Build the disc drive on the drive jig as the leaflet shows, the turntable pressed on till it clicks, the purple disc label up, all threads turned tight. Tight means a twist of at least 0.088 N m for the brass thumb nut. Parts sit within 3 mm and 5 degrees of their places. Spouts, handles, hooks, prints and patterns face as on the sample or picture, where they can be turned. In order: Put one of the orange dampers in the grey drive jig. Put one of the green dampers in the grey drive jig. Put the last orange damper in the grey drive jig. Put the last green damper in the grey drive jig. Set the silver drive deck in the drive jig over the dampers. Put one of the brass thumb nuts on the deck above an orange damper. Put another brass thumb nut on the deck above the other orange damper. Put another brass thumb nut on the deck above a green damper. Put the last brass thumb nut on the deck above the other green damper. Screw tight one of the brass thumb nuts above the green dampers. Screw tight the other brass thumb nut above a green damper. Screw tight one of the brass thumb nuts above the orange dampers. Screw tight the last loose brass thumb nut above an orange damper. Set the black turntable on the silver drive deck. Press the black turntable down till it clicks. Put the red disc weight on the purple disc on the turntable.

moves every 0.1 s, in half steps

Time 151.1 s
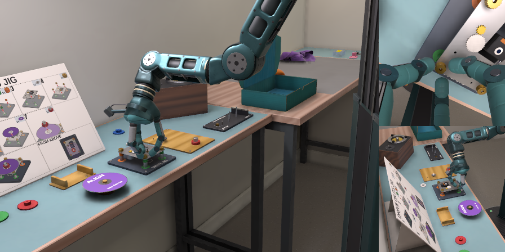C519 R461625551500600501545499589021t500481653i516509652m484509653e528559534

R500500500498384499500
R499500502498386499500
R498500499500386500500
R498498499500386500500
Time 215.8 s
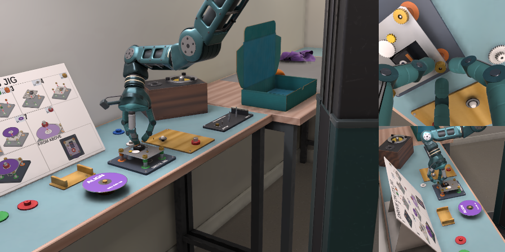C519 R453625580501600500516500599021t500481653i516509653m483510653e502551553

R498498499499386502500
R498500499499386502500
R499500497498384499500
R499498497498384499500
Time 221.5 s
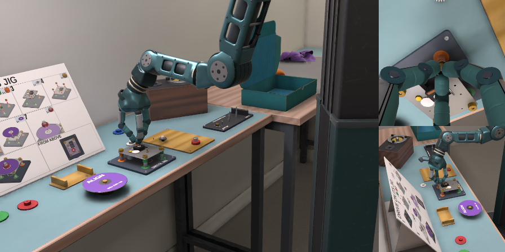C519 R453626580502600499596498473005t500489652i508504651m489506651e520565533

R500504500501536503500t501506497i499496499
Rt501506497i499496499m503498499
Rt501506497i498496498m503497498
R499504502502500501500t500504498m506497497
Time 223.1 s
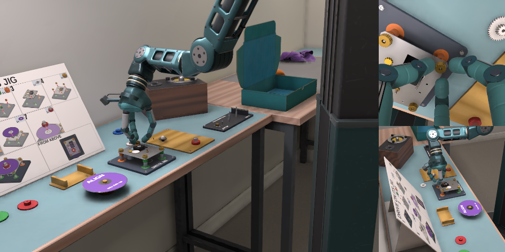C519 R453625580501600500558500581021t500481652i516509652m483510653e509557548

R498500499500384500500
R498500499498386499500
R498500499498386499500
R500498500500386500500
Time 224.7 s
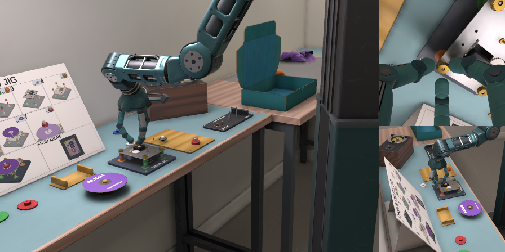C519 R453625580501600499458500409021t500481652i516509652m483510653e502558536

R501500498499386502500
R501500498499386502500
R502500501499386502500
R502500501499390502500
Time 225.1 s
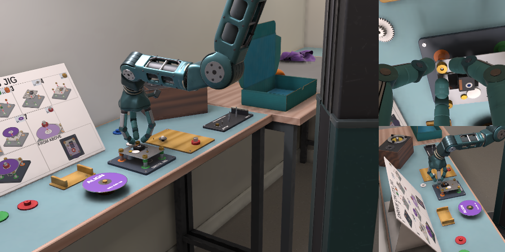C519 R453625579501600499536498407021t500481652i516509652m483510653e515564531

R501502503501408503500
R499504502502434501500
R499506502502462501500
hold
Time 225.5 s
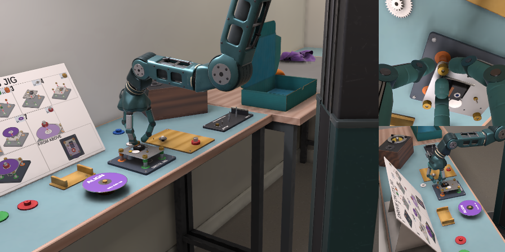C519 R453626580501600500571500429021t500481652i516509652m483510653e520565531

hold
R502500501500500500500
hold
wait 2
R500502500500502500500t500505500i496498500
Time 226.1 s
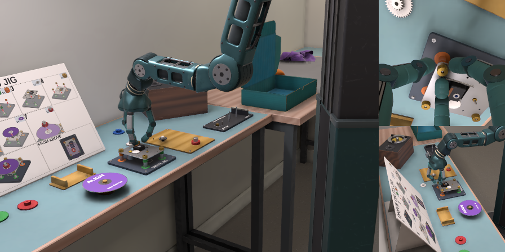C519 R453626580500600500571500429021t500481652i516509652m483510653e520565530

R501502498500508500500
R501502498500518500500t500505500i496498500
R500500500500532500500t500505500i496497500
R500500500499560497500t500505500i496498500
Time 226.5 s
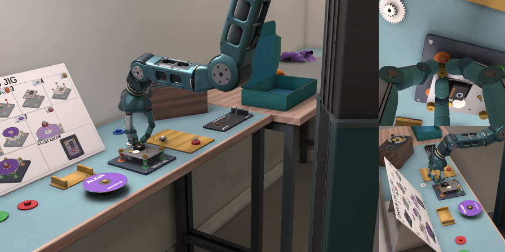C519 R453626580500600500562500421014t500487653i512507653m483510653e519565530

R498502499499590497500t500499500i495497500
R499502497501608498500t500509495i488493493m512493494
R499502497502616501500t500521487i475486481m526485483
R496500498502616501500t500530479i465480466m535480470
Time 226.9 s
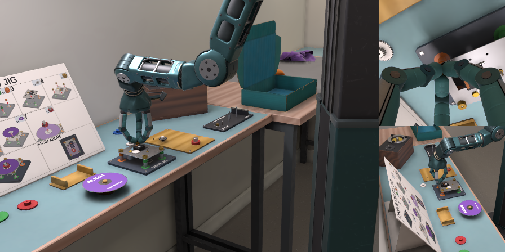C519 R454626580500600499486499401001t500495649i507504651m489506650e511562532

R494502498501618498500t500524483i467481469m531482475
R494504499501616498500i469482470m531482474
R495504502500618500500t500522483i468481469m531482472
R495504502500618500500t500523483i467481468m532482472
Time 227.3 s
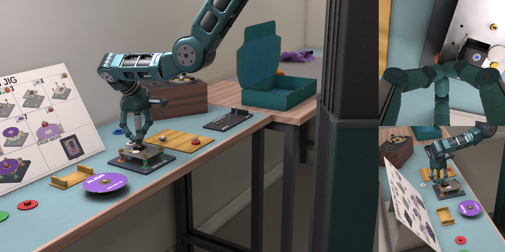C519 R454626579500600500419500442001t500495649i507504651m489506650e497555539

R494504504500616500500t500523482m532481471
R494504504500616500500
R495504507500618500500
R495504507500618500500
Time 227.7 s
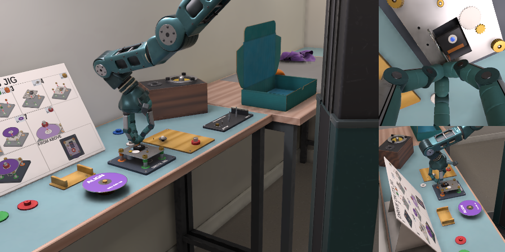C519 R453626579501600500400501509001t500495649i507504651m489506650e487543549

R497504507500618500500
R499504508502618501500
R499504508502614501500
R500504509499578502500
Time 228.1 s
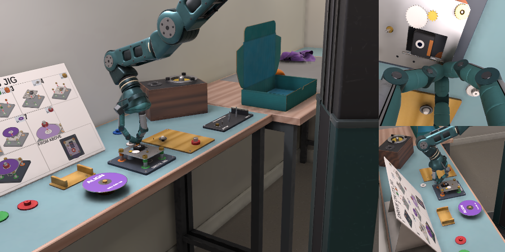C519 R453626579501600500444501583001t500495649i507504651m489506650e488540556

R501504507499534502500
hold
hold
R501500507500502500500
R503498508500500500500t500516488i474485477m526485479
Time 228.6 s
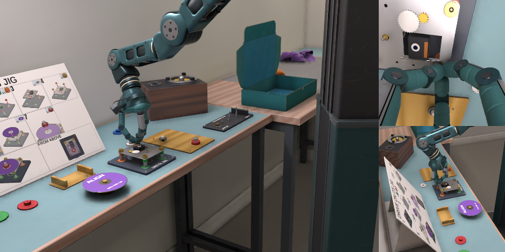C519 R453626579501600499449501586001t500495649i507504651m489506650e490541557

R503496508500486500500t500501498i491495493m510494494
R503494508502468501500t500488503i506504501m496502502
R501496507501438503500t500486504i509505502m493504503
R501498503499414502500i510506503
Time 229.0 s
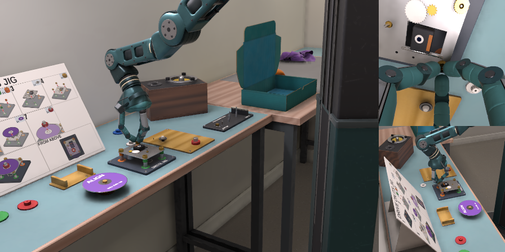C519 R453625580501600500432501573011t500486651i511507651m488507651e489540556

R498500499497402501500i506503502m495503502
R497500497500400500500
R497500497500398500500
R499500497500398500500
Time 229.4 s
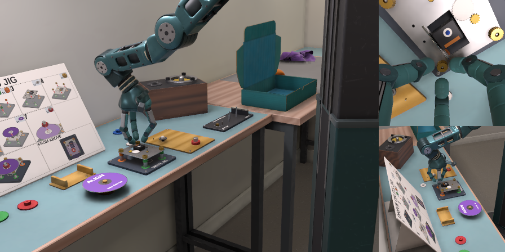C519 R453625580500600499401500512022t500481653i517510653m483510653e487543550

R502500501500400500500
R503498499500406500500
R503490499500440500500
R501482498500476500500
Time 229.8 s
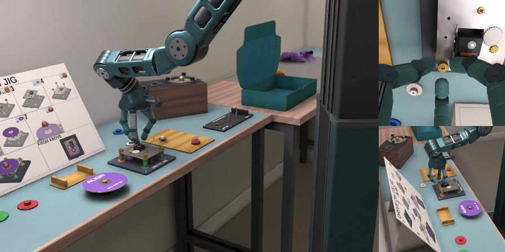C519 R453624580501600499412500453022t500481653i517510653m483510653e494551542

R498476499
R500476500
R500484500
hold
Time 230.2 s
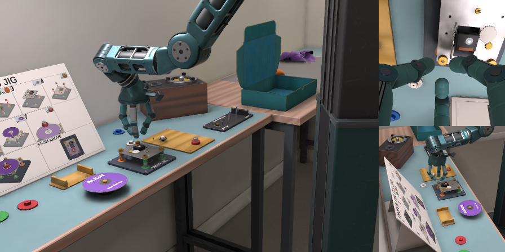C519 R453620580501600499413500451022t500481653i517510653m483510653e495552541

hold
hold
R503500503504496502500t500495500i504502500m495503500
R508498508508492506500t500493500i506503500m494503500
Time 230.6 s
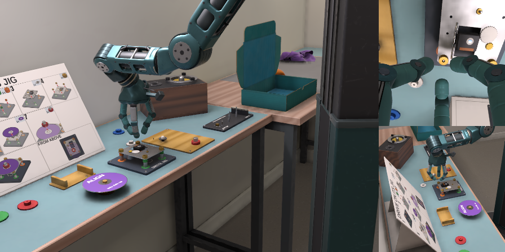C519 R453620580500600500413500451024t500480653i518510653m482510653e496553541

R516498509513484510500
R523496512517480512500
R530494515520476513500
R533494519525472513500
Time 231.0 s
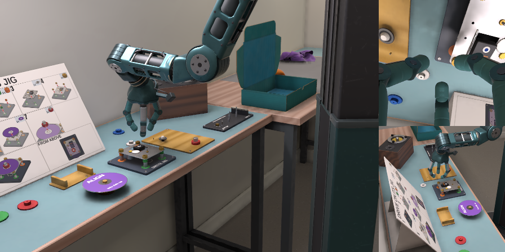C519 R458619583490599512422500438035t500474653i523513653m478513653e506560535

R534496521525470513500
R535498524526470511500
R537502525524468506500
R538506528521466502500
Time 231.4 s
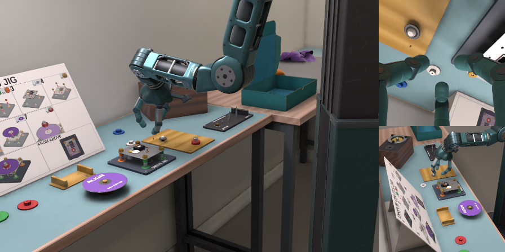C519 R465618589480595525437507422035t500474653i523513653m478513653e521566528

R533512534509466493500
R530518541497468486500
R518524543487474479500
R510526542480480476500
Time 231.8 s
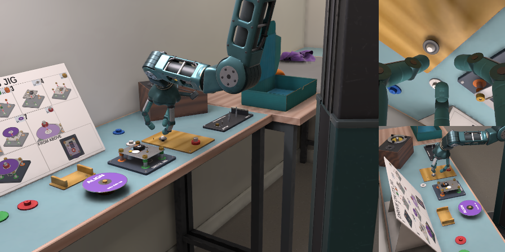C519 R470622596485597518456510411035t500474653i523513653m478513653e524566529

R503522534479486478500
R501518527481490483500
R501514518486494487500
R501508513489496491500
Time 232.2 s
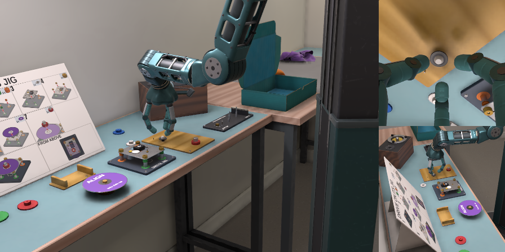C519 R471626601496600505463503407035t500474653i523513653m478513653e516563537

R500506511491498492500
R500506511492498494500
R499504506495498496500
hold
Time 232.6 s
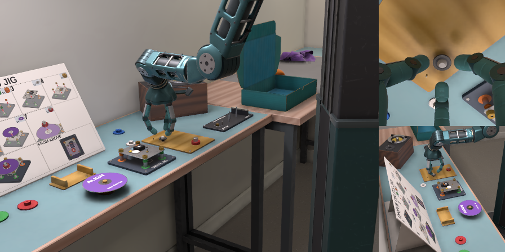C519 R471627603500600500464500407035t500474653i523513653m478513653e513561542

hold
hold
R499514497
R498528499
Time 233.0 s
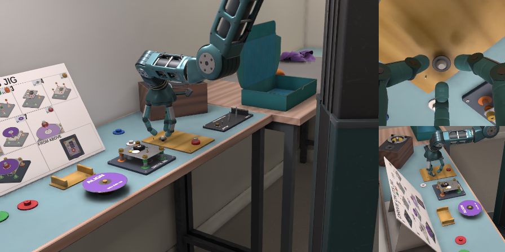C519 R471629602500600500464500407035t500474653i523513653m478513653e513561542

R498532499
R499526502
R500516500
hold
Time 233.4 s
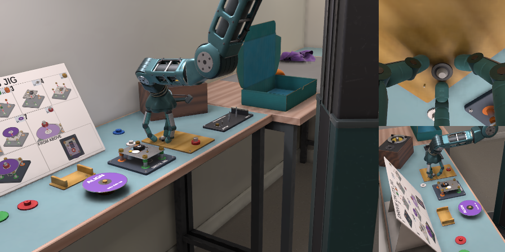C519 R471633603500600500464500407035t500474653i523513653m478513653e512560543

hold
R501500498t500503500i497498500m503498500
R501502498t500505500i495497500m505497500
Rt500505500i495497500
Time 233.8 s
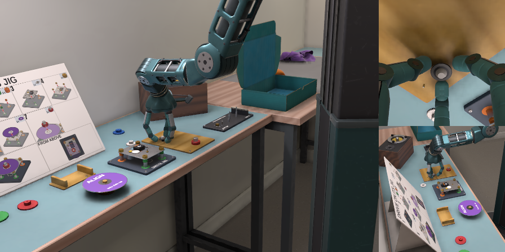C519 R471634602500600500464500407028t500477653i520511653m481511653e512560542

Rt500505500i495497500m505497500
Rt500505500i495497500m505497500
Rt500501500i497498500m501499500
Rt500504498i495497497m505497497
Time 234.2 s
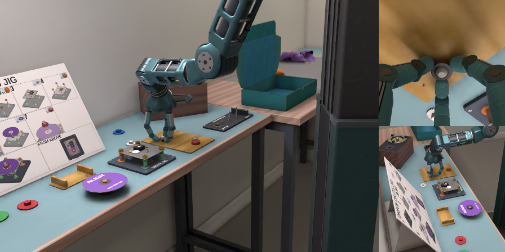C519 R471633602500600500464500407024t500479653i517510654m482510654e512560542

R502502501t500505497i493496496m507496496
R502492501
R500478500i495497497
R499456497
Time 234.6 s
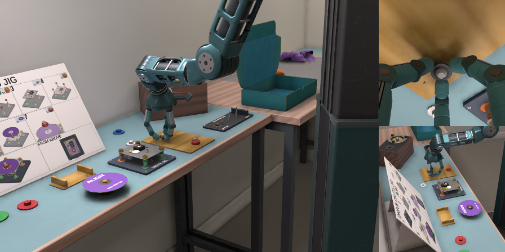C519 R471632602500600500464500407023t500480652i516509652m483510653e512560542

R498442490
R491436466500502500500
R486442437
R480460415498504499500
